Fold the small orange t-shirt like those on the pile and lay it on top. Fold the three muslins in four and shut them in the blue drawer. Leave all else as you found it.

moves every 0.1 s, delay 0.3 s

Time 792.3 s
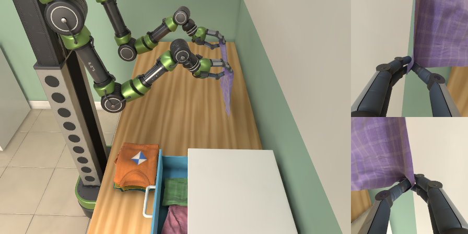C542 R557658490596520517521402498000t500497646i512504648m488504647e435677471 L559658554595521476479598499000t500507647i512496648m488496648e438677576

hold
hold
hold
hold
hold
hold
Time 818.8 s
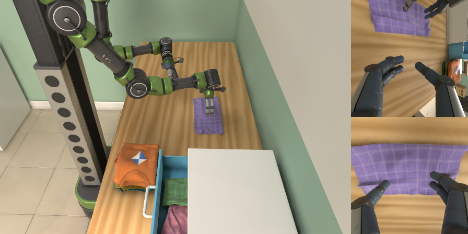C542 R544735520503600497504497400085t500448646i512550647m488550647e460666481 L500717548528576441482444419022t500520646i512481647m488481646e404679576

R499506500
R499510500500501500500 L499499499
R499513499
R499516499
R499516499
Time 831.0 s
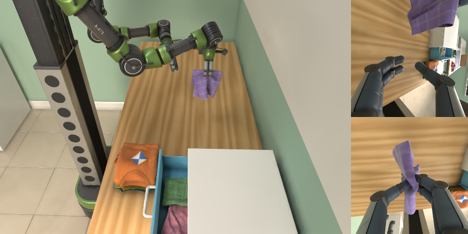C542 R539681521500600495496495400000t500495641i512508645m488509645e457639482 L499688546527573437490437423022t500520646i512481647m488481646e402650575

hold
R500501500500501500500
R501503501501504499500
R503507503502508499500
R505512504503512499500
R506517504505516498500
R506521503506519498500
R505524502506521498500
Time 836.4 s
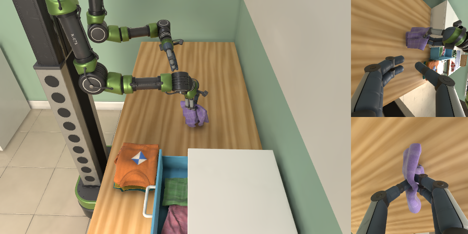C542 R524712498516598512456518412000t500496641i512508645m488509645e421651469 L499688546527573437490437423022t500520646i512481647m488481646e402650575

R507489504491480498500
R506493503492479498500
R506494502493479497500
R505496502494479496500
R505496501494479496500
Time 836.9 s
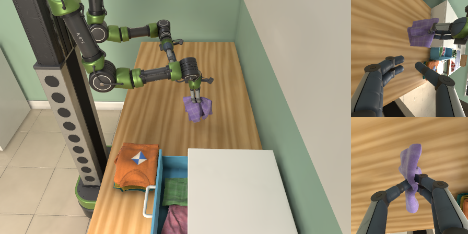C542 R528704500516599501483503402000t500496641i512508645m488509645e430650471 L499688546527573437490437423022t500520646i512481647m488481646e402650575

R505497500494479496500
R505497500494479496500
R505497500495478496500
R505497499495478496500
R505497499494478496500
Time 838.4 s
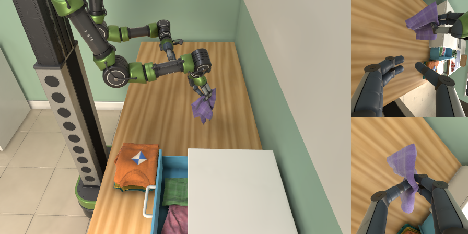C542 R535701500535594498566474430000t500496641i512508645m488509645e442646474 L499688546527573437490437423022t500520646i512481647m488481646e402650575

R503502500491480497500
R503502500490480496500
R502503500490480496500
R502503499491481497500
R501503499493483497500
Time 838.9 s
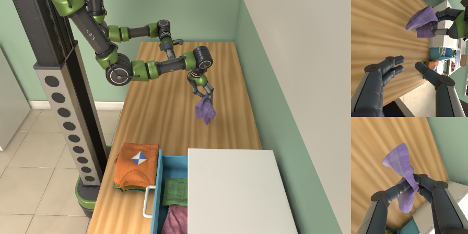C542 R537702500540592498582463456000t500496641i512508645m488509645e445645475 L499688546527573437490437423022t500520646i512481647m488481646e402650575

R501502500495487498500
R500501500496491499500
hold
hold
hold
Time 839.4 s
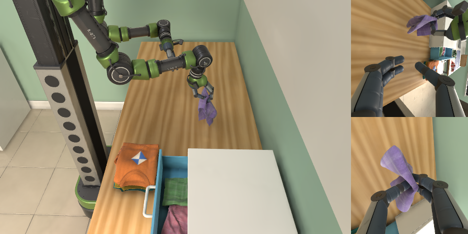C542 R538704500545589498588456483000t500496641i512508645m488509645e445645477 L499688546527573437490437423022t500520646i512481647m488481646e402650575

hold
hold
R499500500500500499500
hold
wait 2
R499499499
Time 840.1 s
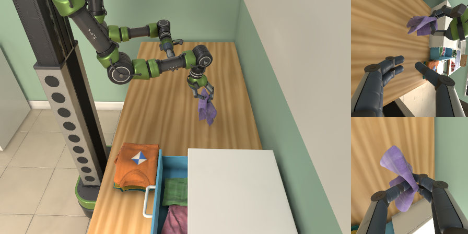C542 R539704500545589498588455487000t500496641i512508645m488509645e446645477 L499688546527573437490437423022t500520646i512481647m488481646e402650575

hold
hold
hold
hold
R499499500
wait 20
R498503500500499500500
R496507500499498499500
R493515500498496499500
R489522500497494498500
R483529500496493496500
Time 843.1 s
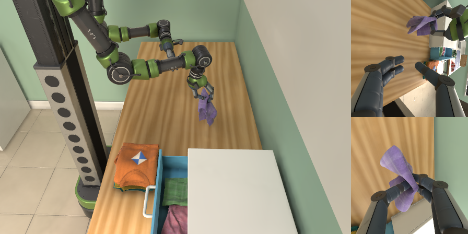C542 R539704500545589498588455488000t500496641i512508645m488509645e445645477 L499688546527573437490437423022t500520646i512481647m488481646e402650575

R478533500497495495500
R474534500498497494500
R471533500499499493500
R468531500500499493500
R466529501500499493500
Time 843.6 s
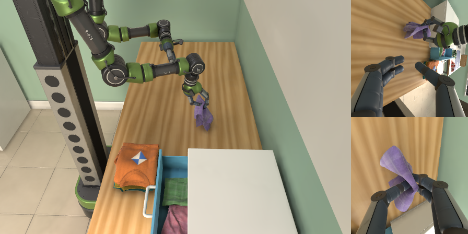C542 R533715500549587498587451496000t500496641i512508645m488509645e440647476 L499688546527573437490437423022t500520646i512481647m488481646e402650575

R465527501500500494500
R464526501500500494500
R463525500500500495500
R463525500500500495500
R462523501500500496500
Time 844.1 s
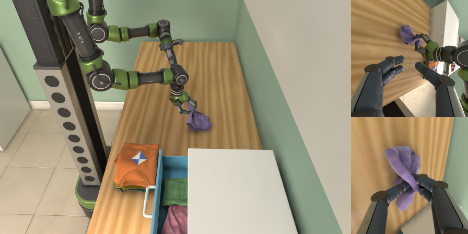C542 R520728501557582497582443497000t500496641i512508645m488509645e425650473 L499688546527573437490437423022t500520646i512481647m488481646e402650575

R462521501500500496500
R463517501
R466513500
R474508500
R482505500
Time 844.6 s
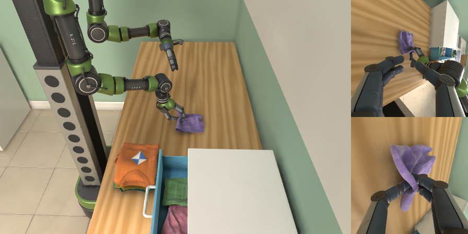C542 R505738501562578497578437497000t500496641i512508645m488509645e413651468 L499688546527573437490437423022t500520646i512481647m488481646e402650575

R489502500
hold
hold
R499500500
hold
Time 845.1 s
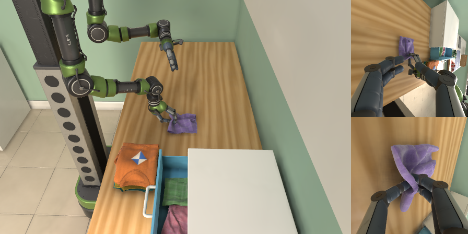C542 R496741501563578497578437497000t500496641i512508645m488509645e406651465 L499688546527573437490437423022t500520646i512481647m488481646e402650575

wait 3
R499499500 L499501499
Re498504499 L499504499e499504500
Re496508498 L499508500e499509500
R499499500e495514497 L499513500e499514500
Re493517496 L499516500e499518500
Re493521496 L499520500e499521500
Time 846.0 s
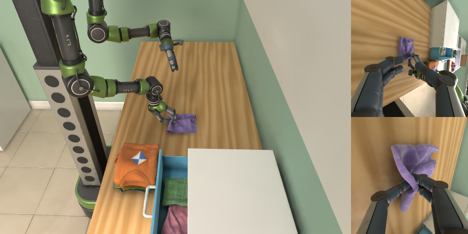C542 R496741501563578497578437497000t500496641i512508645m488509645e406651465 L499689546527573437490437423022t500520646i512481647m488481646e402650575

Re493523496 L499522500e499524500
Re493524496 L499524500e499525500
Re493524496 L499524500e499525500
Re494524497 L499524500e499524500
Re495522497 L499522500e499522500
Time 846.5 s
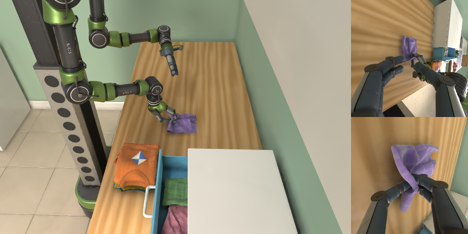C542 R496741501563578497578437497000t500496641i512508645m488509645e403658463 L499697546527573437490437423022t500520646i512481647m488481646e402658575

R499500500e496519498 L499518500e499519500
Re497514499 L499514500e499515500
L499509500e499510500
hold
hold
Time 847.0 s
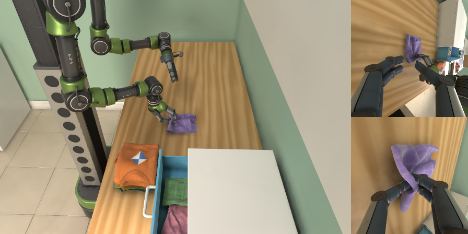C542 R496740501563578497578437497000t500496641i512508645m488509645e401668462 L499706546527573437490437423022t500520646i512481647m488481646e402667575

hold
L502501497501500500500t500502500i500498500m500498500
L506502495503500501500t500508500i500492500m500492500
L512503489506501503500t500508500
L518505484509501505500
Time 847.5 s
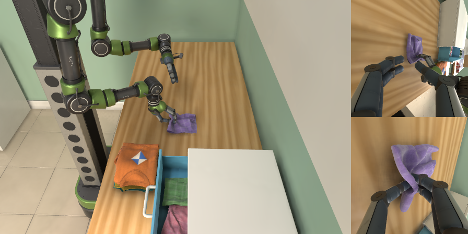C542 R496741501563578497578437497000t500496641i512508645m488509645e400670462 L499708546527573437490437423022t500520646i512481647m488481646e402670575

L524506478512501506500
L528508475514502506500
L528509471516502507500
L527511469517502507500
L524512466517502508500
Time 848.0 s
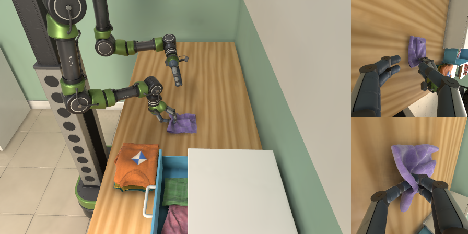C542 R496741501563578497578437497000t500496641i512508645m488509645e400670462 L506710541522581446492446416038t500528646i512473647m488473646e408671578

L521514465517502508500
L517515463517501507500
L514516463516500505500
L511517462515500504500
L510518463514500504500
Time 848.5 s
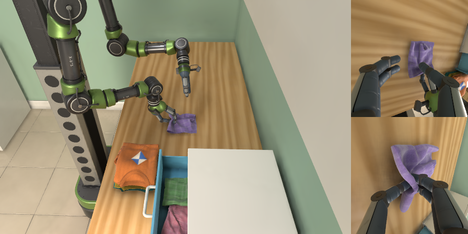C542 R496741501563578497578437497000t500496641i512508645m488509645e400670462 L516716528510594467494467406038t500528646i512473647m488473646e425671578

L508519463514500504500
L507520463513500503500
L504519466512500503500
L501517470510500502500
L500513477508500501500
